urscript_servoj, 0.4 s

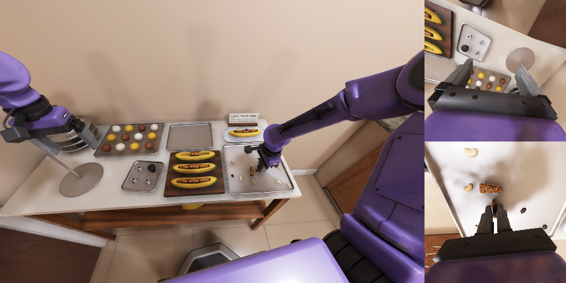R joints 152 21 -3 124 -25 -35 119, 410 -310 32, 0 0 -100, 100 -5 0, 13. L joints 168 16 0 98 7 -84 27, 480 320 265, 0 0 -100, 0 100 0, 94. Torso joints 676. Base. Camera 127 -17 591, 65 -15 -74, -22 -98 0
servoj([2.6533, 0.3601, -0.0602, 2.1559, -0.4299, -0.6176, 2.0725]) # right
rq_move(219) # right
servoj([2.9399, 0.2871, 0.0082, 1.7158, 0.1211, -1.4617, 0.4730]) # left
rq_move(0) # left
set_torso([0.676])
set_base([0.000, 0.000, 0.0000])

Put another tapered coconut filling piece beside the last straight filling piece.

servoj([2.7701, 0.3240, 0.0555, 2.1289, -0.2828, -0.8178, 2.1772]) # right
rq_move(222) # right
servoj([2.9378, 0.2879, 0.0080, 1.7133, 0.1214, -1.4628, 0.4723]) # left
set_base([0.000, 0.000, -0.0002])
